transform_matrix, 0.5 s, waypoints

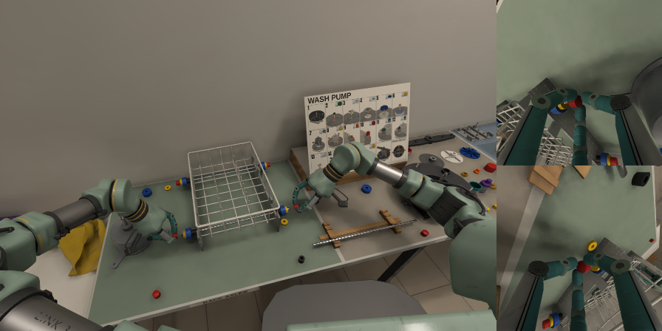R 520 -16 910, -13 57 -81, -17 79 59, 14, tips 0 -12 144, 16 7 146, -14 5 146. L 432 407 914, 6 -33 -94, -18 93 -33, 14, tips 0 12 144, 14 -4 146, -16 -7 146. Base. Camera 42 176 1571, 72 -3 -69, -6 -100 -2
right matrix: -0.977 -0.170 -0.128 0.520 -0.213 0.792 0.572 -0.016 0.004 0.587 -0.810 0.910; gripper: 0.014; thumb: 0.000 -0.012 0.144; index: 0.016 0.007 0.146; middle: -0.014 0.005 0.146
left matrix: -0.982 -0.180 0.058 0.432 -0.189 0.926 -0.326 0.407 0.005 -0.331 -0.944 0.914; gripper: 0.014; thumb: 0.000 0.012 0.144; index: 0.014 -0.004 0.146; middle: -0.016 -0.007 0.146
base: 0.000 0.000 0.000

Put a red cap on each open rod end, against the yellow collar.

right matrix: -0.978 -0.166 -0.123 0.520 -0.207 0.792 0.575 -0.015 0.002 0.588 -0.809 0.907; gripper: 0.000; thumb: 0.000 -0.011 0.144; index: 0.009 0.006 0.144; middle: -0.008 0.004 0.143
left matrix: -0.980 -0.189 0.062 0.432 -0.199 0.925 -0.325 0.406 0.004 -0.331 -0.944 0.910; gripper: 0.000; thumb: 0.000 0.013 0.145; index: 0.007 -0.004 0.143; middle: -0.009 -0.006 0.144
